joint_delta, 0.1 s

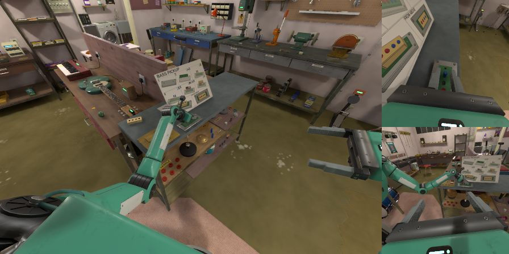R joints 26 27 10 125 -78 91 -32, 474 -198 1156, 17 95 -26, 98 -15 10, 110. L joints 32 8 2 81 -149 64 -28, 803 259 892, 75 -33 -57, -41 -91 0, 26. Torso joints 642. Base. Camera 134 28 1446, 69 25 -68, 34 -94 0

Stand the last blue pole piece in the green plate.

R499500500500500500499500 L504502499503499506504500 B500500500
